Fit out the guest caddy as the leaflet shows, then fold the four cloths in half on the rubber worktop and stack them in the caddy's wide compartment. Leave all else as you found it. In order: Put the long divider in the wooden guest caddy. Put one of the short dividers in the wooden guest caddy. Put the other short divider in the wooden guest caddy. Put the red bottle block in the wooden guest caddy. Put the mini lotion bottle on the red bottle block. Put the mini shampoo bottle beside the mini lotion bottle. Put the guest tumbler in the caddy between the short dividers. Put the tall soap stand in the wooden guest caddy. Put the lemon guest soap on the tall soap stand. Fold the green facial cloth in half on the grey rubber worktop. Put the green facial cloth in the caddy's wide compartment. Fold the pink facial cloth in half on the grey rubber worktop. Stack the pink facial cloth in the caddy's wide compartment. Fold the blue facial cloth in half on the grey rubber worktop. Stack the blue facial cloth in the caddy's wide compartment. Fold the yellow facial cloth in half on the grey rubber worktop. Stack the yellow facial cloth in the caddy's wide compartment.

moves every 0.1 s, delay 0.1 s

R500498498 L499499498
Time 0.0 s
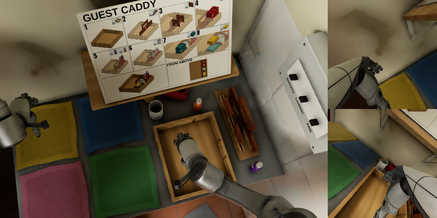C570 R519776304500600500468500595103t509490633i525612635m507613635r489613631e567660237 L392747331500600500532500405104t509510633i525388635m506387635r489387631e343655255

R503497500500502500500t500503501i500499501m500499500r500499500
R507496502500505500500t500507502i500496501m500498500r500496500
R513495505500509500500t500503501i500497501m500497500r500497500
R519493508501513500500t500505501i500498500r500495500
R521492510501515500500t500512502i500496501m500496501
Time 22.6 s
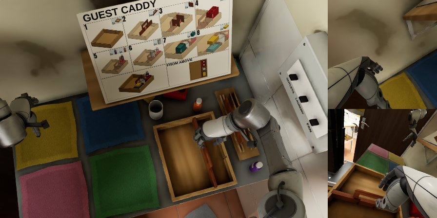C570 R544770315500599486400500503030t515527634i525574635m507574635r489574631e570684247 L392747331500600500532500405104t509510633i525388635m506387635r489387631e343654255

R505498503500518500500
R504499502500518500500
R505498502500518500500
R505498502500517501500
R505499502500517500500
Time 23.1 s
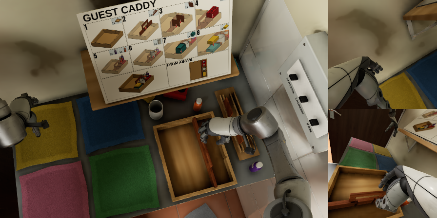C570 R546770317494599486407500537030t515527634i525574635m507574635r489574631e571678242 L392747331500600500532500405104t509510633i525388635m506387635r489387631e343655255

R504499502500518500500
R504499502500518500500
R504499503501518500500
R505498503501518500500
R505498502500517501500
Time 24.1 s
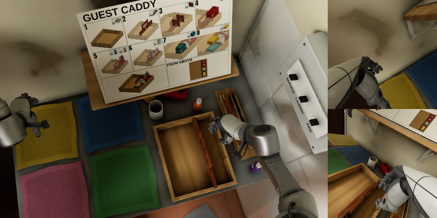C570 R551770322485599492449500586030t515527634i525574635m507574635r489574631e570668237 L392747331500600500532500405104t509510633i525388635m506387635r489387631e343655255

R505499503500518500500
R505499504500518500500
R505499504501518500500
R504498504501516500500
R504498503500514499500
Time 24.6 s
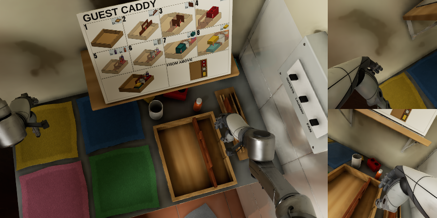C570 R555770325482598497484500599030t515527634i525574635m507574635r489574631e570664235 L392747331500600500532500405104t509510633i525388635m506387635r489387631e343655255

R504499502500512499500e504507496
R503500501501510499500e505509495
R501500501501508500500
R500500500500507500500
R500500500500507500500
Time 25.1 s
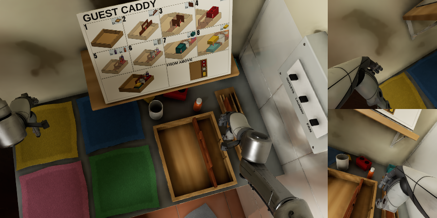C570 R557770327482598500502500600030t515527634i525574635m507574635r489574631e571666232 L392747331500600500532500405104t509510633i525388635m506387635r489387631e343655254

R501500502501508500500m500499500
R504501504501512500500
R505502506501516501500
R505502507501518501500
R505502508500518500500
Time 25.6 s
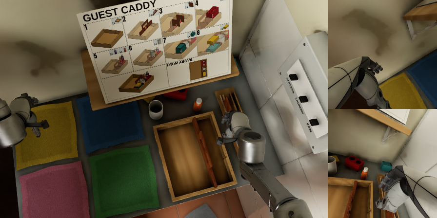C570 R559771330482598504523500597030t515527634i525574635m507573635r489574631e571668233 L392747331500600500532500405104t509510633i525388635m506387635r489387631e343655254

R505503508500518500500
R505504509500518500500t500501500i500499500
R505504510501518500500
R505504510501518500500
R505504511500517500500
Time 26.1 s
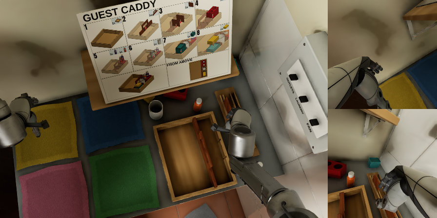C570 R562773336483598511555500584029t515528634i525573635m507573635r489574631e570670239 L392747331500600500532500405104t509510633i525388635m506387635r489387631e343655254

R505505512500517500500r500499500e492506523
R505505512500518500500
R505504515500518500500m500499500
R506507516500518499500
R506508520500518499500
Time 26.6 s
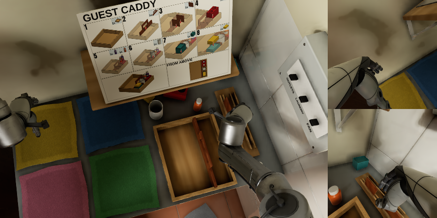C570 R566777343487598516580501561028t515528634i525573635m507573635r489573631e567673249 L392747331500600500532500405104t509510633i525388635m506387635r489387631e343655255

R504511525500518500500t500501500i500499500
R503515526500517499500
R502520522500515499500r500499500
R500522516501511499500
R499521508501506499500
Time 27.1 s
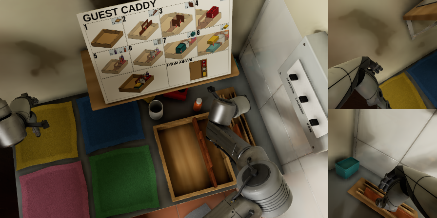C570 R569786358493598519595501530026t515529634i525572635m507572635r489573631e556684269 L392747331500600500532500405104t509510633i525388635m506387635r489387631e343654254

R499517501e489513514
R499508499
R499501499
hold
hold
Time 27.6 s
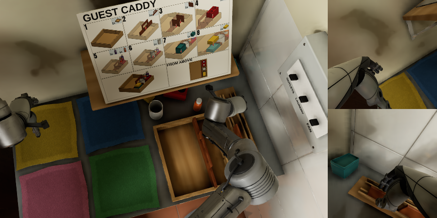C570 R569793359494598520596500527026t515529634i525572635m507572635r489572631e554687272 L392747331500600500532500405104t509510633i525388635m506387635r489387631e343654254

Rt500503500i500497500m500498500r500497500
Rt501505500i500495500m500496500r500495500
Rt501505500i500495500m500496500r500495500
Rt501505500i500495500m500496500r500495500
Rt501505500i500495500m500496500r500495500
Rt501504500i500495500m500496500r500495500
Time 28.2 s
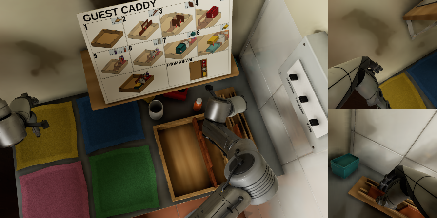C570 R569793359495598520596500527015t516535634i525566636m507567635r489566631e554687272 L392747331500600500532500405104t509510633i525388635m506387635r489387631e343654254

Rt501504500i500494500m500495500r500495500
Rt501504500i500494500m500495500r500495500
Rt501504500i500494500m500495500r500495500
Rt500501500i500497500m500495500r500495500
Rt500500499i500499499m500495500r500499500
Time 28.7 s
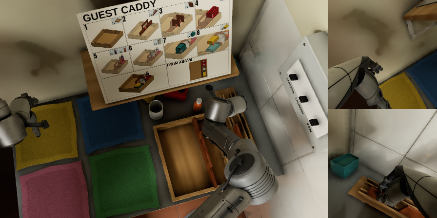C570 R569793359495598520596500527004t517539635i525559636m507560635r489559632e554687272 L392747331500600500532500405104t509510633i525388635m506387635r489387631e343654254

Rt500503499i499498499m500497500r500498499
Rt502516495i498491497m500498498r500497499
Rt503527490i497486495m499496497r500496498
Rt504532486i497482493m499493496r500495498
Rt504531486i496482492
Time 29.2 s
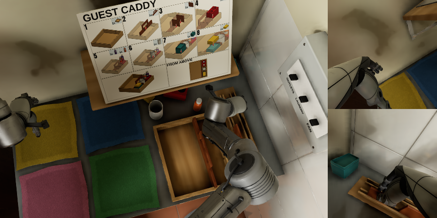C570 R569793359495598520596500527001t517541634i525557636m506558635r489558632e554687272 L392747331500600500532500405104t509510633i525388635m506387635r489387631e343655254

Rt503530486
Rt504531486
Rt503530487m500493496
Rt503529487
Rt503529487e503510498
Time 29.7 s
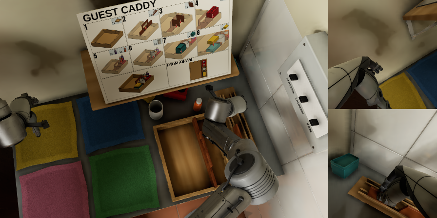C570 R569793359495598520596500527000t517541634i521557636m506558635r489558632e554687272 L392747331500600500532500405104t509510633i525388635m506387635r489387631e343654254

Rt503529487e507516494
Rt502529487e508519493
R499499498t502529487e508519492
Rt502529487e506520493 Le502503502
Rt502529487e505521494
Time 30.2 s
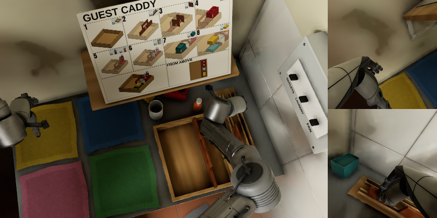C570 R569793359495598520596500527000t517541634i521557636m507558635r489558632e558693268 L392747331500600500532500405104t509510633i525388635m506387635r489387631e343654254

Rt502529487e505522493
Rt501529487i500481491r500495498e504521494
Rt501529487e503522494
Rt501529487i499482492e503526493
Rt501530487i494486494e502528493
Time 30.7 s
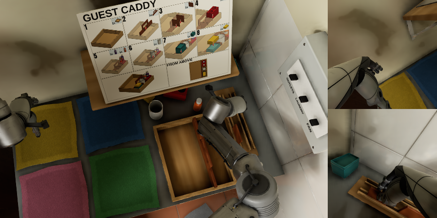C570 R569793359495598520596500527000t517540634i529556636m507557634r489557632e562705261 L392747331500600500532500405104t509510633i525388635m506387635r489387631e343654254

Rt501530486m499494497e501528492
Rt501530487e499530494
R499499499t501529487i496483492e497533494
Rt501529487i497482492e495535494
Rt501529487e493536494
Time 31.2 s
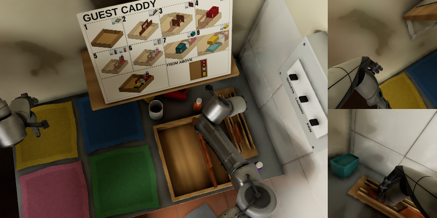C570 R569793359495598520596500527000t517541634i524558636m506558634r489557632e563717257 L392747331500600500532500405104t509510633i525388635m506387635r489387631e343654254

Rt501529487e490537495
Rt501529487i500481492e487537496
R498498500t500529487i500481491e483538498
R498498500t500529487i501480491e479539500
Rt500529487i500481491e476537501
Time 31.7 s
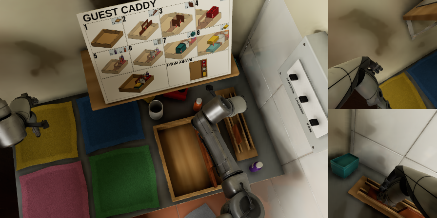C570 R569792359494598520596500527000t517541634i525557636m506558634r489557632e559736252 L392747331500600500532500405104t509510633i525388635m506387635r489387631e343654254

R498498499t500530487i494487494e476532503
R498493499t500530487i495486494e484518504
R498486499t500530487i495485494r500495498
R498479498500499500500t500529487i495484493
R499475495500497500500t500529487
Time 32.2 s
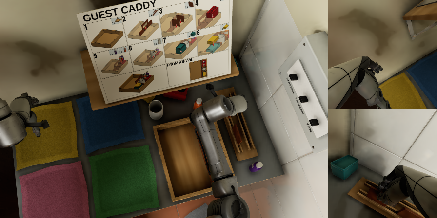C570 R569788359494598520596500527000t517541634i527557636m506558634r488557632e552747252 L392747331500600500532500405104t509510633i525388635m506387635r489387631e343654255

R497474489500495500500t500529487
R494477482500493500500t500529487
R493483481500490500500t500529487
R493488483500487500500t500529487i495483492
R493492485500486500500t500529487
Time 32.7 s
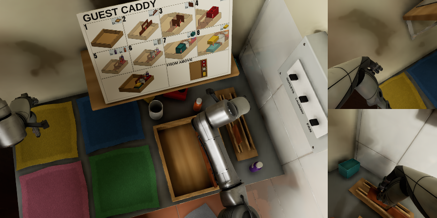C570 R567778352492598519592500540000t517541634i527558636m506558634r488557631e558745245 L392747331500600500532500405104t509510633i525388635m506387635r489387631e343654255

R493495486500485500500t500529487e514492481
R494495487500484501500t499529487
R494495487500484501500t499529487
R493495487500484500500t499529487
R493496487500484500500t499529487
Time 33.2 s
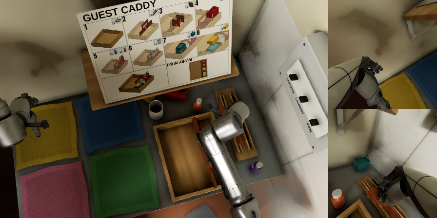C570 R563776344487598515574500567000t517541634i527557636m506558634r488557631e567740231 L392747331500600500532500405104t509510633i525388635m506387635r489387631e343654255

R493497488500484500500t499529487
R493497488500484501500t499529487
R494497488500484501500t499529487
R493498488500484500500t499529487i495482492
R494498488500484500500t499529487
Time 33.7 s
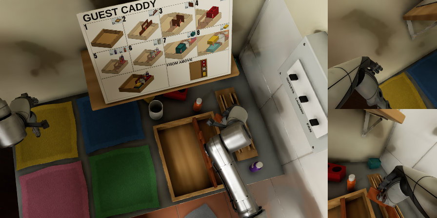C570 R560775339483598511553500585000t517541634i527557636m506558634r488557631e571736224 L392747331500600500532500405104t509510633i525388635m506387635r489387631e343654255

R494498488500484500500t499529487i494483493m500495498
R494498488500484501500t499530487i491486494r501493497
R494500488500484501500t500530487
R494500488500484500500t499530487i493483492
R494500488500485500500t499529487i496480491r500496498e506485495
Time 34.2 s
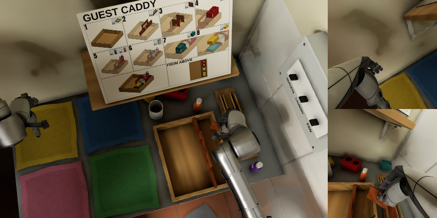C570 R556775332480598504521500598000t517541634i523558636m506557634r489555631e575729217 L392747331500600500532500405104t509510633i525388635m506387635r489387631e343654255

R494500488500485500500t499529487
R494501488500484500500t499528487i498479490r500498499
R494501488500484501500t499529487i496481491
R494502488500484501500t499529487r500495498
R494502489500484500500t499529487i495483492
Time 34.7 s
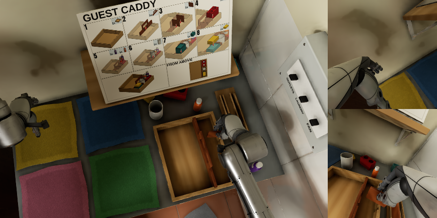C570 R553776327479598499494500600000t517541634i525557636m506558635r489557632e577723214 L392747331500600500532500405104t509510633i525388635m506387635r489387631e343654255

R495503489500485500500t499529487i497481491
R496502491500488500500t499529488i499480491
R496501493500491500500t498528488
R497499495500495500500t498529487i494484493
Rt499530487
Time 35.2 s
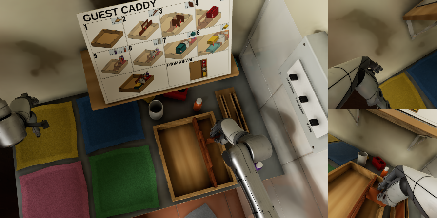C570 R551778322480598494471500596000t517540634i527557636m506557635r489557632e578721214 L392747331500600500532500405104t509510633i525388635m506387635r489387631e343654255

Rt499530487
R500499499t499530487
Rt499530487r500494497
R499500499t499530487
R498501498501501500500t499530487i492484492
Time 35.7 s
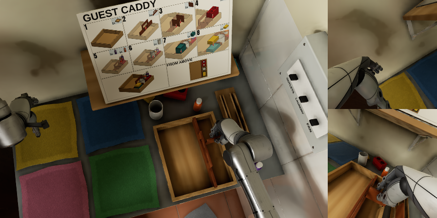C570 R551778322480598494471500596000t517540634i529556636m506558635r489558632e578721214 L392747331500600500532500405104t509510633i525388635m506387635r489387631e343654255

R498501498t499530487i492483492
R498501499502501500500t499530487
R498501499502502501500t499529487i498480491r500497499
R498501498t498528487i500479490r500499499
R498499499501501500500t498528487
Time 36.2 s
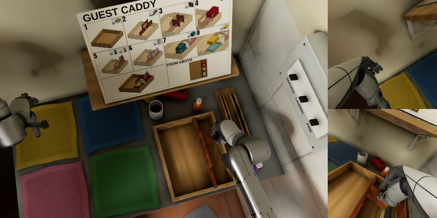C570 R550780322479598497474497596000t517541634i525558636m506557635r489556631e578723213 L392747331500600500532500405104t509510633i525388635m506387635r489387631e343654255

Rt498529487i495481491r500495498
Rt498529487r500496498
R500499498t498529487
Rt498529487
Rt498529487
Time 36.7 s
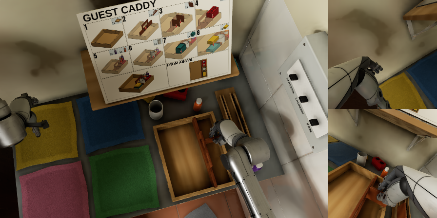C570 R550780322479598498474497597000t517541634i526557636m506558635r489557631e577723212 L392747331500600500532500405104t509510633i525388635m506387635r489387631e343654255

Rt498529487
Rt498529487
Rt498529487
Rt498529487
R499499498501499500500t498529487
R499499498502499501500t498529487
Rt498529487
Rt497529487
R499500499t497529487
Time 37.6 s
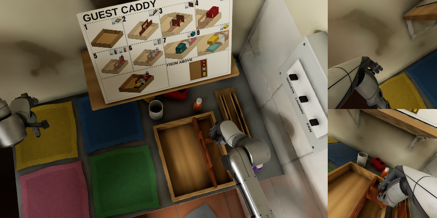C570 R550780322478598499473495596000t517541634i526557636m506558635r489557631e577724211 L392747331500600500532500405104t509510633i525388635m506387635r489387631e343654255

Rt497529487
R499501499t497529487
R499501498t497529487
R499502498t497529487
R500503498t497529487r500496498
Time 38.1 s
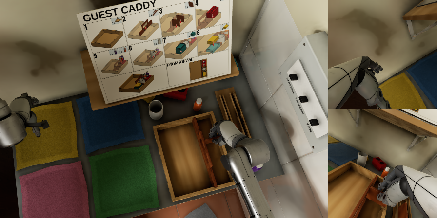C570 R550782322478598499473495596000t517541634i526557636m506558635r489557631e577725211 L392747331500600500532500405104t509510633i525388635m506387635r489387631e343654255

R500503499t497529487
R499502499t497529487
Rt497529487m500494497
Rt497529487
Rt497529487r500497499
Rt497529487
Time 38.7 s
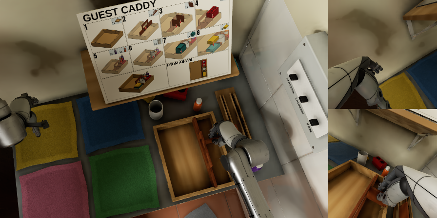C570 R550783322478598499473495596000t517541634i526557636m507558635r489558631e577725212 L392747331500600500532500405104t509510633i525388635m506387635r489387631e343654255

Rt497529487
R499501498t497529487r500496498
R499503499t497529487
R499505499t497529487
R500507498t497529487
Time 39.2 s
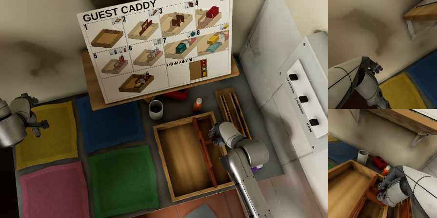C570 R550784322478598499473495596000t517541634i526557636m507558635r489558631e577726212 L392747331500600500532500405104t509510633i525388635m506387635r489387631e343654255

R500509498t497529487
R499509499t497529487
R499509499t496529487
R499508499t496529487
R499506498t496529487
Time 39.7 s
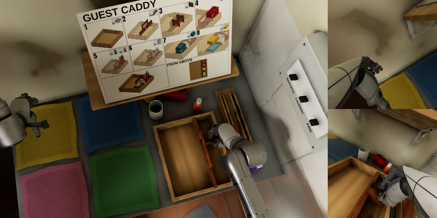C570 R550789322478598499473495596000t517541634i526557636m507558635r489558631e576729212 L392747331500600500532500405104t509510633i525388635m506387635r489387631e343654255

R500504498t496529487
R500502499t496529487
R499500499t496529487
Rt496529487
Rt496529487
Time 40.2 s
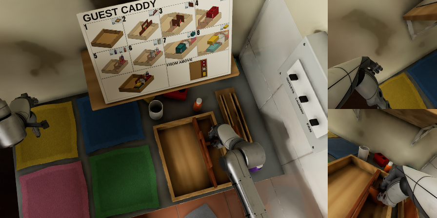C570 R550792322478598499473495596000t517541634i526557636m507558635r489558631e575730212 L392747331500600500532500405104t509510633i525388635m506387635r489387631e343654255

Rt498523491i496485494m500495498r500497499
Rt498509497i498494498m500498499r500499500
Rt500499500i501500500m500501500r500501500
Ri501500500
Ri501501500m500501500r500501500
Rt500500499m500501500r500501500
Rt500498500i500503500m500503500r500503500
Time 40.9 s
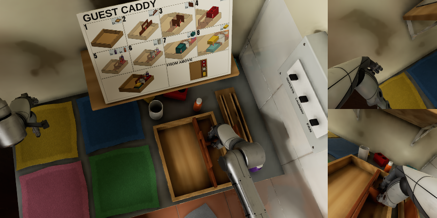C570 R550792322478598499473495596004t517539634i526559636m507559635r489559631e575730212 L392747331500600500532500405104t509510633i525388635m506387635r489387631e343654255

Rt499494499i500509499m500506500r500507500
Rt499491500i499512499m500509500r500509500
Rt499493500m500509500r500509500
Rt499497500i499505500r500506500
hold
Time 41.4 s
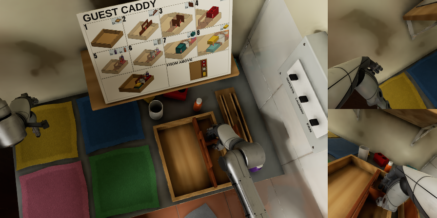C570 R550792322478598499473495596024t515530634i525571635m507570635r489570631e575730212 L392747331500600500532500405104t509510633i525388635m506387635r489387631e343654255

hold
hold
R500490498
R500482499
R500481499500503500500
R501484499500508500500
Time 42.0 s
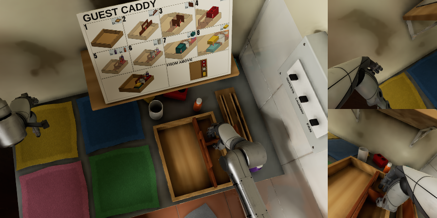C570 R550787322478598499474495596024t515531634i525571635m507571635r488571631e576728211 L392747331500600500532500405104t509510633i525388635m506387635r489387631e343654255

R504488500499513500500
R506491501499516500500
R508493501499517500500
R509494501499517500500
R511495502499517500500
